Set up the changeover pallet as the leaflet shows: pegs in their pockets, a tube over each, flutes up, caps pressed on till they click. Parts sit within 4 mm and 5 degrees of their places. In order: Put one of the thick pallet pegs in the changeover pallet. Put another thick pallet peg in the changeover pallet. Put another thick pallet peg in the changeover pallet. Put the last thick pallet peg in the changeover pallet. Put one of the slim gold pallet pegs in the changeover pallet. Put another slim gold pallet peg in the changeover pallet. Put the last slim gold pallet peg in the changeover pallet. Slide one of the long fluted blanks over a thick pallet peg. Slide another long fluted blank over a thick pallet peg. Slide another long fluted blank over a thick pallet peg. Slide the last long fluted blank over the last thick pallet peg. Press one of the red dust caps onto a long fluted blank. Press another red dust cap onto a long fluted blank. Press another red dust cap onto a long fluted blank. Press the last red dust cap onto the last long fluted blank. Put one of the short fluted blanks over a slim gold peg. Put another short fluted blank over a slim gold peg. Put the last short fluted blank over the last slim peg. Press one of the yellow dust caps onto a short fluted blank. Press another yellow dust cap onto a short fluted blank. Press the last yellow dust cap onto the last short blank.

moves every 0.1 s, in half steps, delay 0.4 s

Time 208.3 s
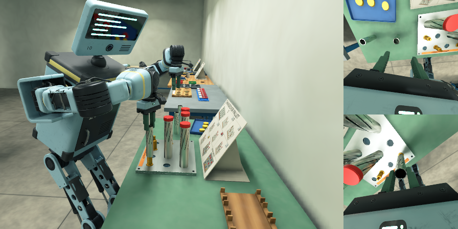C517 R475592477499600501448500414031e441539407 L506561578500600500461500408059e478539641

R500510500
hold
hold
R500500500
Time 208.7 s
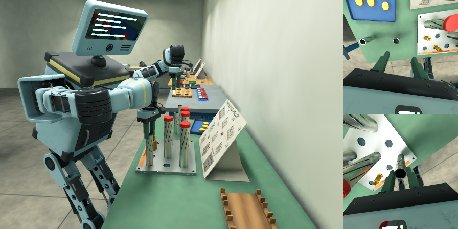C517 R475599477499600501448500414031e442543407 L506561578500600500461500408059e478539641

hold
hold
R500500500
R500498500
hold
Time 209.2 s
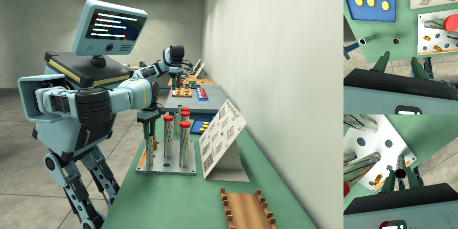C517 R475599477499600501448500414031e442543407 L506561578500600500461500408059e478539641

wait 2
R500498500500500500513 L500500502500500500493
R500500500 L503498506500494500500
R500496500 L506504513500486500500
R500478500 L510538519500482500500
R497454494 L509574521500480500500
R480444469498494500500 L506590517500484500500
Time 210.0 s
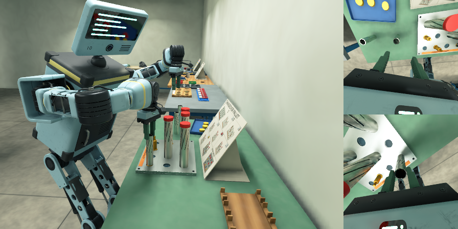C517 R475599477499600501448500414044e442543407 L506561578500600500463500407052e478539642

R463444441498488500500 L503592508498488500500
R453454422500488498500 L498582500498492500500
R450464413500488500500e419488434 L498570498500496500500
R450468413500490500500e414488441 L500550500500498500500
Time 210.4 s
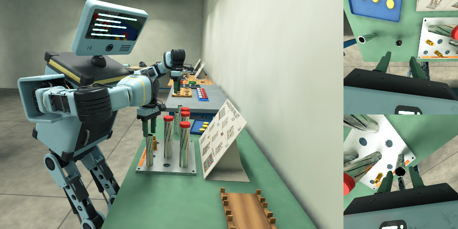C517 R473591474499600500450500413044e439539405 L508574583500600500476500403052e473545646

R448468413498494500500 L500534500500498500500
R448468415498496500500 L500516500500498498500
R448470413500496502500
R450470413
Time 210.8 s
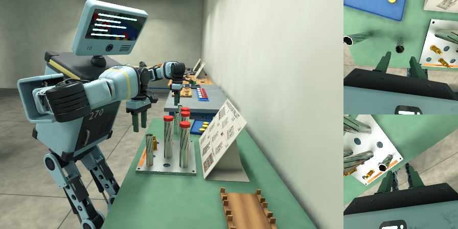C517 R463581456500600500458501409044e422536391 L508590583500600500480500402052e470548648

R450468413e403504470
R450468415e404502480
R448468415e409506487
R448468413e412512491
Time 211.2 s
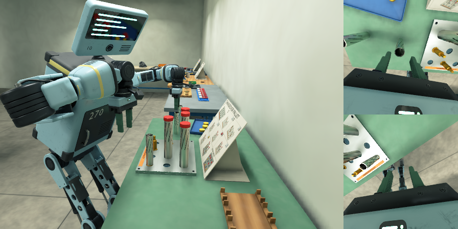C517 R453575439500600500460501408044e401538381 L508592583500600500481500402052e470549648

R450468415498498500500e420514496
R453470422e433510502
R462474435e447506504
R472482452
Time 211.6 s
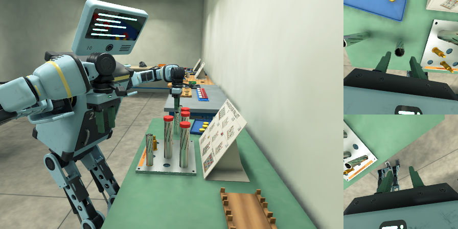C517 R442568420500600500460501408044e380539378 L508592583500600500481500402052e470549648

R482488468
R492494483
hold
hold
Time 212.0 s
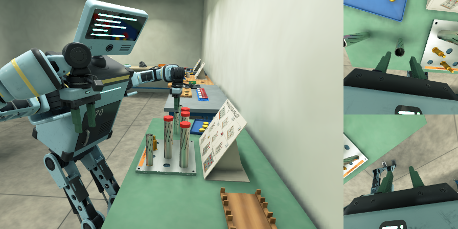C517 R432562404500600500461500408044e367541378 L508592583500600500481500402052e470549648

hold
L500516502
L500532504
L499538506
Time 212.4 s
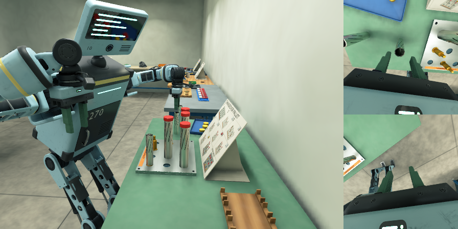C517 R430561401500600500461500408044e366541378 L508592583500600500481500402052e470549648

L500536504
L500528500
L498520500
hold
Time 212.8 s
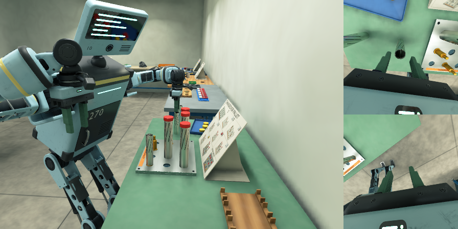C517 R430561401500600500461500408044e366541378 L508599584500600500481500402052e468550649

L500502500
L502500500500500500460
L500500500500500500460
L500500500500500500460
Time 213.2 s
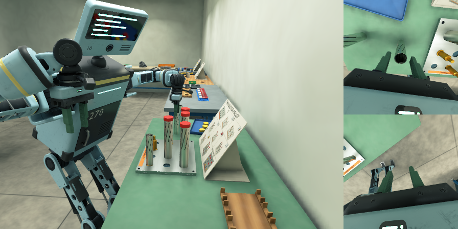C517 R430561401500600500461500408044e366541378 L508602584500600500481500402052e468550649

L500500500500500500468
hold
hold
hold
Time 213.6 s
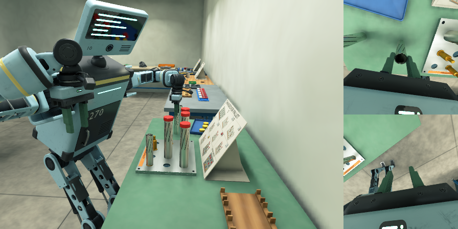C517 R430561401500600500461500408044e366541378 L508602584500600500481500402032e468550649

hold
L498476496
L494454485
L481448457
L468452432e550476468
L462460417e560468457
Re496496503 L462468415e563466449
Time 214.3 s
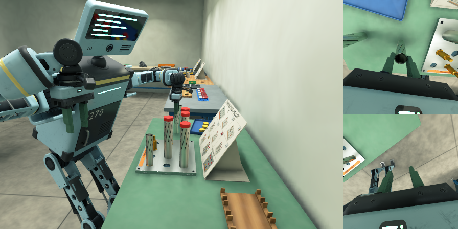C517 R431561401500600500461500408044e366541378 L508597582500600500481500402031e469550648

L460472415e564466437
L460470415e563464431
L460468413e559460427
L460470413e554456418
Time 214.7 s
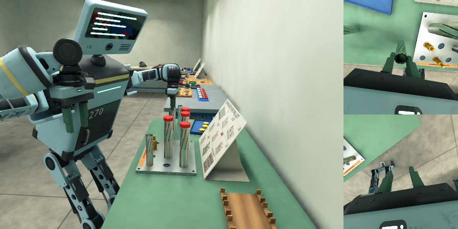C517 R431561401500600500461500408044e365540378 L500589565500600500481500402031e482543639

L462470415
L462470415
L460472413
L460470415
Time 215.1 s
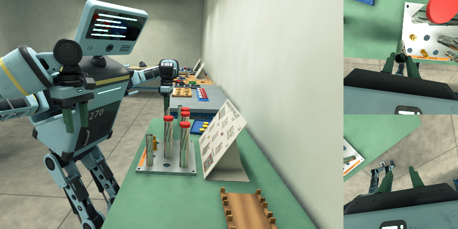C517 R431561401500600500461500408044e365541378 L490581543500600500480500402031e495534622

L465476423e515462411
L470486434e507466426
L481502457e506488450
L492514481
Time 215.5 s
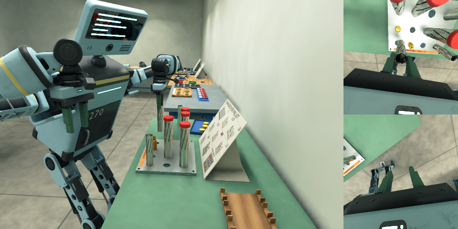C517 R431561401500600500461500408044e365541378 L481575524500600500480500402031e503526600

L497512496
hold
hold
hold
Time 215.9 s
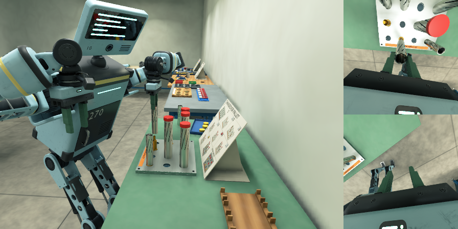C517 R431561401500600500461500408044e365541378 L478576516500600500480500402031e505522588

L502516500
L502532502
L500536502
L500536500
L498542500
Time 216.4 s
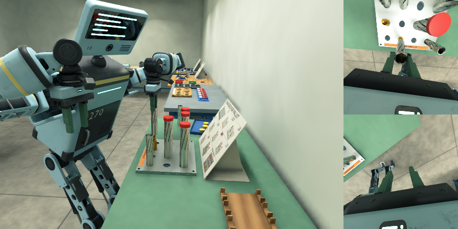C517 R430561401500600500461500408044e365541378 L477576516500600500480500402031e505523588

L498546500
L500546500
L500544500
L500534500e504514498
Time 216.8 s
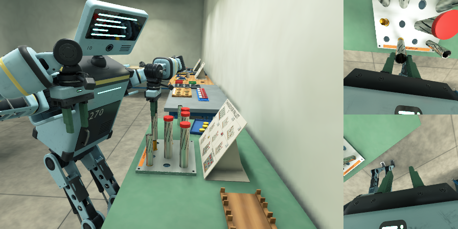C517 R430561401500600500461500408044e365541378 L478587516500600500480500402031e507528587

L500522500e502504500
L500510500
hold
hold
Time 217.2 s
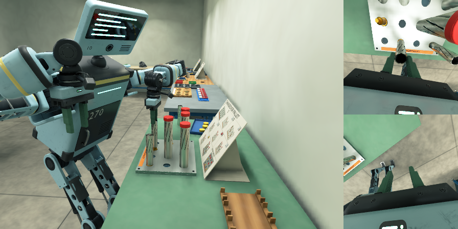C517 R431561401500600500461500408044e365541378 L478596516500600500480500402031e508533586

L500498500
hold
hold
hold
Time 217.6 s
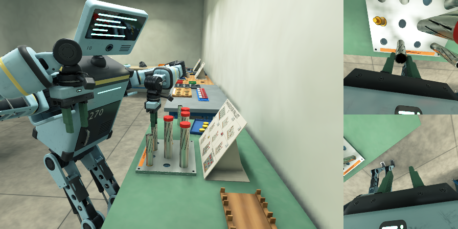C517 R430561401500600500461500408044e365541378 L478597516500600500480500402031e508533586

L500500500500500500513
hold
hold
hold
hold
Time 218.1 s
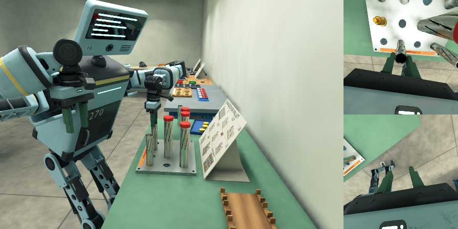C517 R430561401500600500461500408044e365541378 L478597516500600500480500402031e508533586

L500480500
L502454502500500500508
L509442527500498500500
L519442559
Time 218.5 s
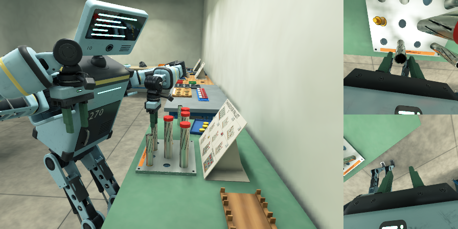C517 R430561401500600500461500408044e365541378 L478597516500600500480500402044e508533586

L528458582500496502500
L533482595500494502500
L534498599e454520615
L534504599502496500500
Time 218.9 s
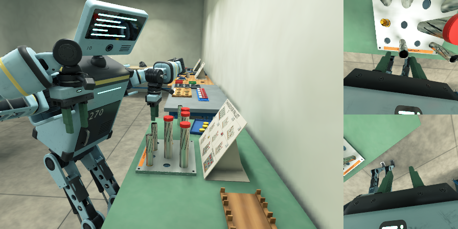C517 R430561401500600500461500408044e365541378 L481584525500600499482499402052e506529595

L534506601
L534506601502496498500
L534506601502494498500
L534508599500494500500
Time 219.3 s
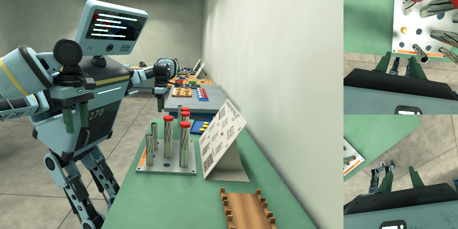C517 R431561401500600500461500408044e365541378 L487584544499600499485499401052e496534621

L536508599500496500500
L536508599502496500500
L536506599502496500500
L536506599502494498500
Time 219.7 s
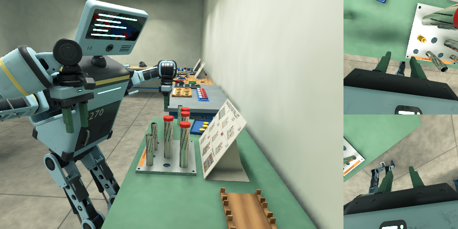C517 R430561401500600500461500408044e365541378 L495585567499600499489499401052e479543641

L536508601502494498500
L536508599e445522521
L538506599502496500500e456522515
Re502504498 L538506599500494498500e464518512
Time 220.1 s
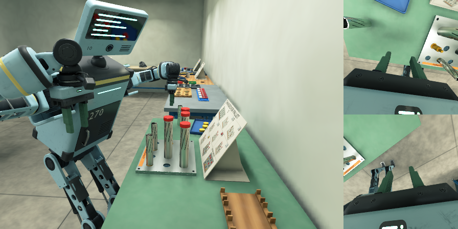C517 R430561401500600500461500408044e365541378 L503587592500600499493499400052e462550652

Re498492502 L535508593500494498500e469512506
L530510580e481510504
L523516557502498500500e490504503
L514522534
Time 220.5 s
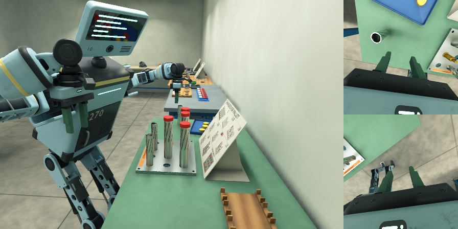C517 R431561401500600500461500408044e366542378 L511588614500600499496499400052e451555656

L506514515
hold
hold
hold
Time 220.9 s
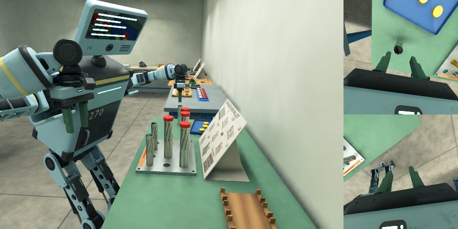C517 R431561401500600500461500408044e365541378 L515592625500600499498499400052e448556657

hold
L502514500
L500530500
L500538502
L500538502
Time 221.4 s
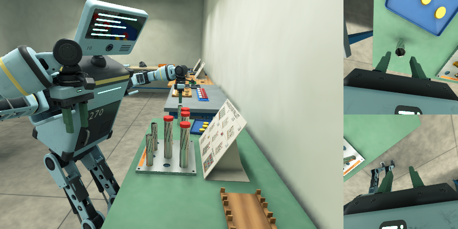C517 R430561401500600500461500408044e365541378 L515592626500600500498500400052e447556657

L500530500
L500520500
L500508500
L500502500
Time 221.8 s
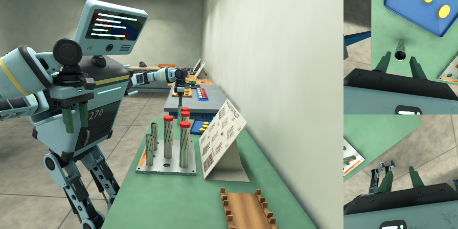C517 R430561401500600500461500408044e365541378 L515600626500600500498500400052e446557657

L500500500500500500460
L500500500500500500460
L500500500500500500460
L500500500500500500469
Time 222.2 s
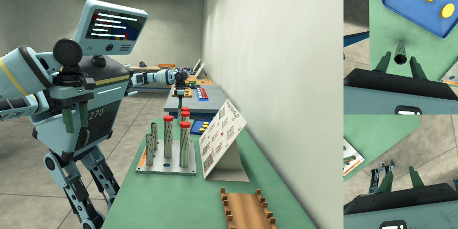C517 R430561401500600500461500408044e365541378 L515602626500600500498500400052e446557657

hold
hold
hold
hold
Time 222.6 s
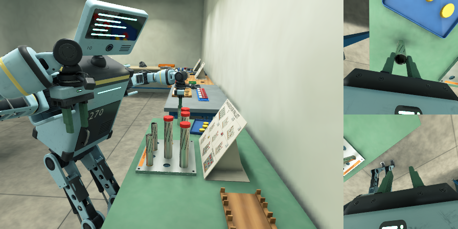C517 R430561401500600500461500408044e365541378 L515602626500600500498500400031e446557657

L499474492
L496452479
L490448448
L484456417e536496488
L482464401
L482470399
L480476401500500500500
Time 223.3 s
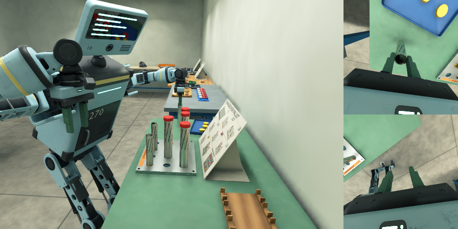C517 R430561401500600500461500408044e365541378 L514595620500600500498500400031e448555657

L480474401
L480474399
L482474399
L482476399
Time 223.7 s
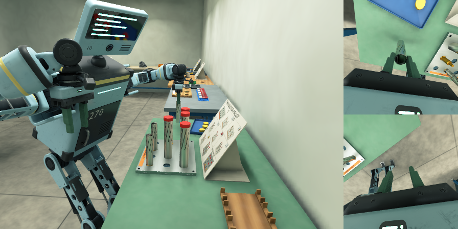C517 R431561401500600500461500408044e365541378 L510588598500600500498500400031e460552653

L482474399e572460442
L482474401e571456434
L482474401e568456426
L482474399e565456417
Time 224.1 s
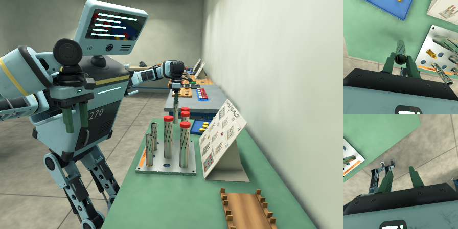C517 R431561401500600500461500408044e365541378 L506582576500600500498500400031e476545644

L482474401e557458414
L483480409e546464421
L485488422500498498500e537472428
L492502449e522482450
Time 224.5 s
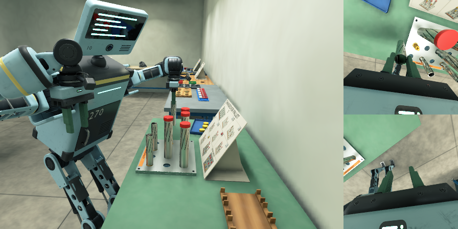C517 R430561401500600500461500408044e365540378 L502577553500600500498500400031e491535628

L497514475
L499512492
hold
hold
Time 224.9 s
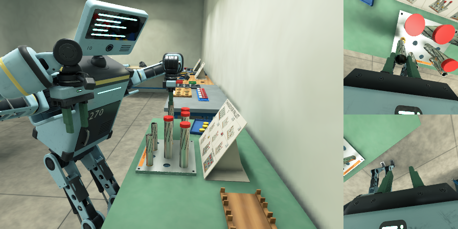C517 R430561401500600500461500408044e365541378 L499575536500600501498501400031e499528612

hold
R500500500 L502516502498502502500
L504532502498502504500
L502538502500500504500
L500536502
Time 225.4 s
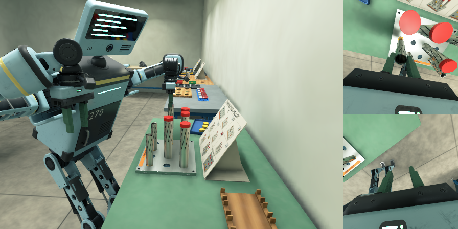C517 R430561401500600500461500408044e365541378 L499576535500600500498500400031e500529611

L500542500
L500546500
L500548502
L500544502
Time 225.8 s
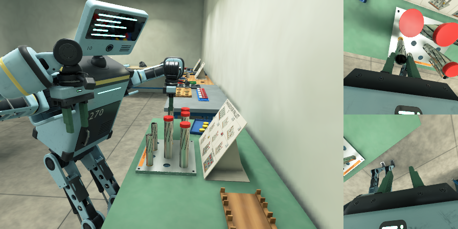C517 R431561401500600500461500408044e365541378 L499583536498600499498499400031e500533613

L498534500
L498522498
L500510500
hold
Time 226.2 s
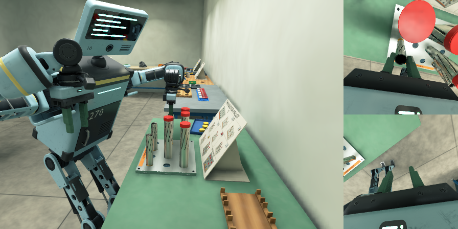C517 R431561401500600500461500408044e365541378 L499595536498600500498499400031e501538613

hold
L500502500
L500498500
hold
